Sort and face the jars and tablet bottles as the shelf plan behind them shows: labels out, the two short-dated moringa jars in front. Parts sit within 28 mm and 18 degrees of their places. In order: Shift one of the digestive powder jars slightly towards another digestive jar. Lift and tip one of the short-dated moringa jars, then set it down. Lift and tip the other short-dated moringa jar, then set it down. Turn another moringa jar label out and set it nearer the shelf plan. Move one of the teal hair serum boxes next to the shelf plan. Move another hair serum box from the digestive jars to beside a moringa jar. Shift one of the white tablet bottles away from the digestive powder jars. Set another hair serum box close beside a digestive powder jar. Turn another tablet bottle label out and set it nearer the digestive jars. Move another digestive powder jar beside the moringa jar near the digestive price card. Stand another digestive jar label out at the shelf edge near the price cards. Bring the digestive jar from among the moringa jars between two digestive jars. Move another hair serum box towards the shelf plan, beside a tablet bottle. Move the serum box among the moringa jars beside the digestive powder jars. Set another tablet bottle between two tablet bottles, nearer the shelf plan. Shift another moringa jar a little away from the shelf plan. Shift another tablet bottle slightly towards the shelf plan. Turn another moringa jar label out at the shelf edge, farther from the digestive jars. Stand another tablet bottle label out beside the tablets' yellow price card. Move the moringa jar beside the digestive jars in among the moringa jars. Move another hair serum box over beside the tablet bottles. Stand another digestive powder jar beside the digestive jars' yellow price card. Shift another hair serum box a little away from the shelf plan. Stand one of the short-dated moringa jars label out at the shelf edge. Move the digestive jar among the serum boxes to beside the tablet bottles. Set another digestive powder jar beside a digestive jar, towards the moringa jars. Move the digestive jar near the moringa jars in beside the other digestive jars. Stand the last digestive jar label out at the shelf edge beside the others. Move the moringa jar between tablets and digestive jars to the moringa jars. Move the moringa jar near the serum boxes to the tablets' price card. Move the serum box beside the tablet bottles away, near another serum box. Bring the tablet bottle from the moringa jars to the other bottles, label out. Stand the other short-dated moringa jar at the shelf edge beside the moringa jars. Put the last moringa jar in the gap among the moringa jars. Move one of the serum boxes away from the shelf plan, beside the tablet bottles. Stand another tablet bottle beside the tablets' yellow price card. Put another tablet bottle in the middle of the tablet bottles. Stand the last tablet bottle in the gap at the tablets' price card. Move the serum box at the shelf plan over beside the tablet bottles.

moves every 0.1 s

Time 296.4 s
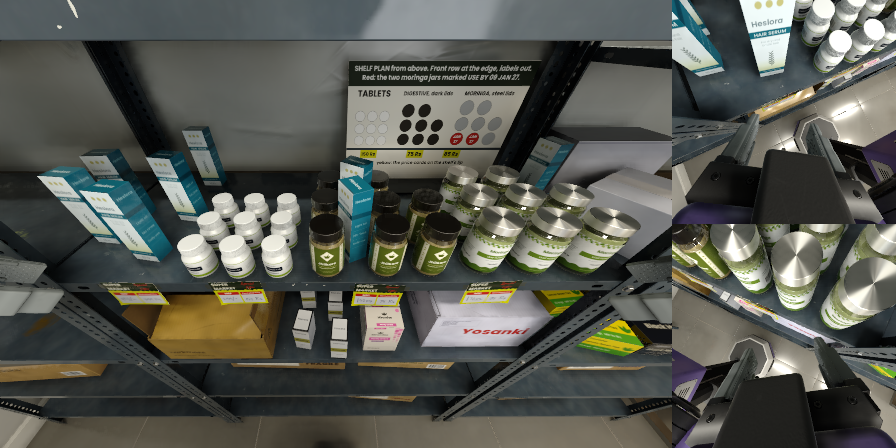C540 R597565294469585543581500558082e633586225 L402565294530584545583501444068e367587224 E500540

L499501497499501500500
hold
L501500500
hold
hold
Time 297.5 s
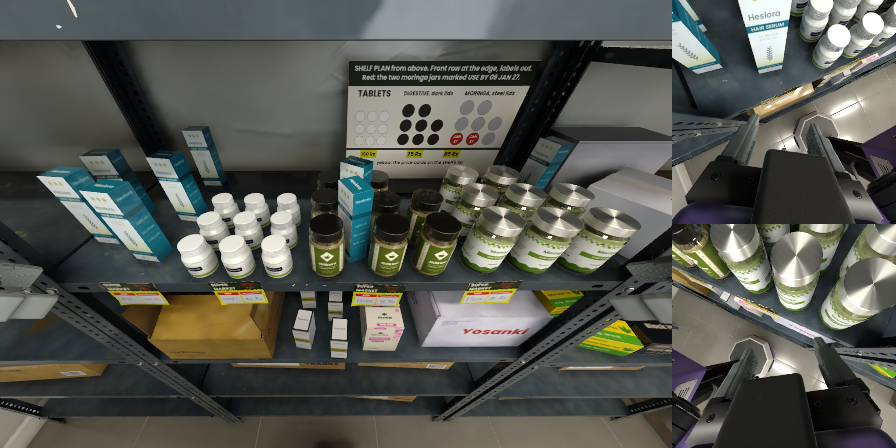C540 R597565294469585543581500558082e633586225 L402565293530585544583500444068e367587224 E500540

done
